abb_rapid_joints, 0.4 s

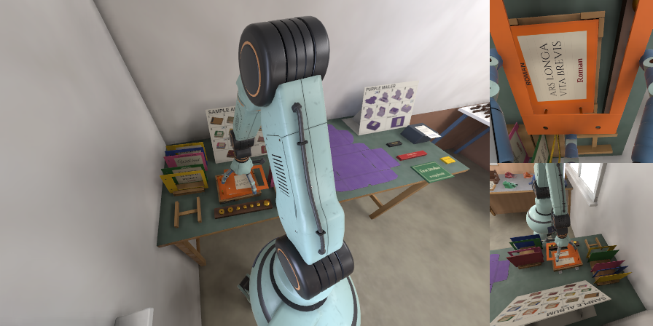R joints 21 23 126 6 26 -142, 355 -135 97, 0 1 -100, -44 90 1, 142, tips 0 -89 143, 76 45 143, -76 44 144. Torso joints 302. Base. Head -43 50. Camera 27 156 731, 47 -45 -76, -69 -73 0
MoveAbsJ [20.5,22.6,125.9,6.1,26.4,-142.2], vmax, fine, tool0;
g_MoveTo 142.1;
Set_thumb [0.0,-88.5,142.9];
Set_index [76.2,44.8,142.7];
Set_middle [-75.7,43.8,143.6];
Set_torso [302.0];
Set_base [0.0,0.0,0.0];
Set_head [-43.4,49.6];

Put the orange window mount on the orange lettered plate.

MoveAbsJ [21.7,29.0,121.8,6.4,23.8,-148.4], vmax, fine, tool0;
Set_thumb [0.0,-83.7,144.8];
Set_index [71.5,39.3,145.5];
Set_middle [-73.2,41.8,145.1];
Set_base [-0.1,0.0,0.0];
Set_head [-43.3,49.5];
